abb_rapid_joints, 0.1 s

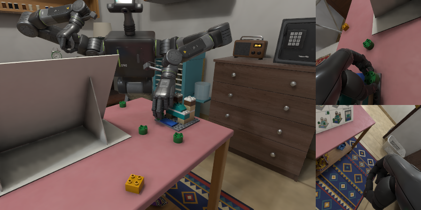R joints 151 60 -83 141 103 -113 107, 357 -240 233, 0 0 -100, 87 -50 0, 0, tips 17 42 104, 19 52 106, 7 44 66, -10 42 59, -21 41 54. L joints 131 50 -123 113 65 -47 59, 575 188 29, 0 1 -100, -96 28 0, 23, tips 15 -28 124, 24 -66 125, 6 -66 125, -10 -43 56, -22 -42 51. Torso joints 102. Base. Camera 1223 198 317, -93 -3 -36, -3 100 0
T_ROB_R: MoveAbsJ [150.6,59.8,-83.3,141.1,102.7,-112.9,106.6], vmax, fine, tool0;
T_ROB_R: g_MoveTo 0.0;
T_ROB_R: Set_thumb [17.0,41.9,103.9];
T_ROB_R: Set_index [19.3,51.9,106.1];
T_ROB_R: Set_middle [6.7,44.3,66.4];
T_ROB_R: Set_ring [-9.9,42.1,59.1];
T_ROB_R: Set_little [-21.5,40.7,53.5];
T_ROB_L: MoveAbsJ [130.7,49.6,-122.7,112.9,64.7,-46.9,59.1], vmax, fine, tool0;
T_ROB_L: g_MoveTo 23.1;
T_ROB_L: Set_thumb [15.3,-27.8,124.1];
T_ROB_L: Set_index [24.3,-66.1,124.7];
T_ROB_L: Set_middle [6.3,-65.7,125.2];
T_ROB_L: Set_ring [-10.2,-43.4,55.6];
T_ROB_L: Set_little [-22.1,-42.3,50.6];
Set_torso [101.7];
Set_base [0.0,0.0,0.0];

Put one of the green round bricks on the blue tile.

T_ROB_R: MoveAbsJ [150.6,59.7,-83.3,141.1,102.7,-112.9,106.5], vmax, fine, tool0;
T_ROB_R: Set_thumb [19.0,50.9,97.9];
T_ROB_R: Set_index [21.3,43.9,100.1];
T_ROB_R: Set_middle [6.6,44.3,62.9];
T_ROB_R: Set_ring [-9.9,43.3,55.9];
T_ROB_R: Set_little [-21.4,41.8,51.2];
T_ROB_L: MoveAbsJ [130.5,49.5,-122.8,112.8,64.6,-46.8,59.2], vmax, fine, tool0;
T_ROB_L: g_MoveTo 8.1;
T_ROB_L: Set_thumb [18.2,-62.7,109.2];
T_ROB_L: Set_index [21.7,-49.6,118.9];
T_ROB_L: Set_middle [5.6,-47.9,117.3];
T_ROB_L: Set_ring [-10.3,-43.6,55.4];
T_ROB_L: Set_little [-21.7,-42.3,50.5];
